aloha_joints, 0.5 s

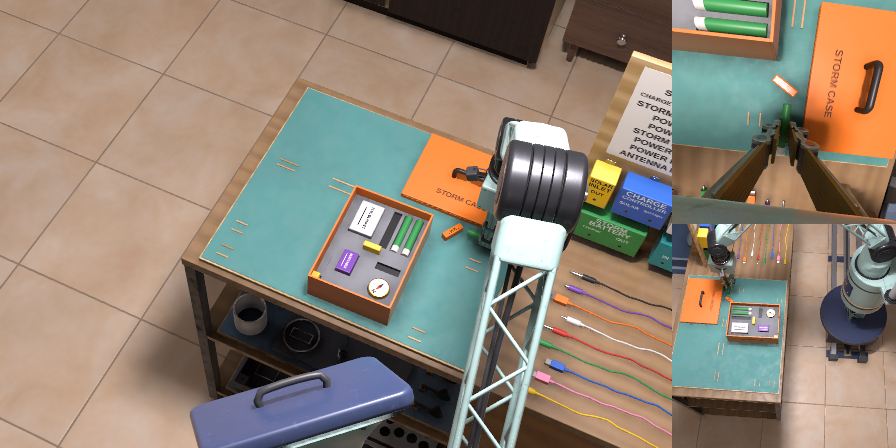R joints 2 40 99 0 41 -77, 825 -31 856, 0 0 -100, 96 -27 0, 14. Torso joints 20. Base. Camera -346 174 2612, 54 6 -84, 18 -98 4
[0.040, 0.695, 1.726, 0.004, 0.719, -1.337, 0.08, 0.020, 0.000, 0.000, 0.000]

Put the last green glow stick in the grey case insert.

[-0.014, 0.646, 1.707, -0.033, 0.800, -0.934, 0.05, 0.020, 0.000, 0.000, 0.000]
